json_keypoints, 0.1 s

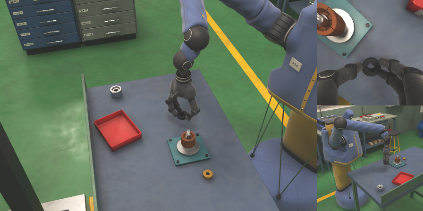R 727 -149 936, 0 0 -100, 27 -96 0, 35, tips 0 -28 176, 15 29 178, -15 29 178. Base. Camera 1359 666 1886, -40 -64 -66, -82 57 -5
{"arm": {"points": [727.0, -148.3, 1056.5, 719.5, -122.1, 936.4, 734.5, -175.1, 936.6], "thumb": [0.0, -28.4, 175.7], "index": [15.2, 29.1, 177.6], "middle": [-15.2, 29.0, 177.7]}, "base": [0.0, 0.0, 0.000]}

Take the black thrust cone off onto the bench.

{"arm": {"points": [726.8, -149.4, 1019.6, 721.1, -130.5, 899.5, 732.1, -169.5, 899.7], "thumb": [0.0, 0.1, 163.9], "index": [15.2, 5.4, 169.7], "middle": [-15.2, 5.4, 169.8]}, "base": [0.0, -0.1, -0.001]}
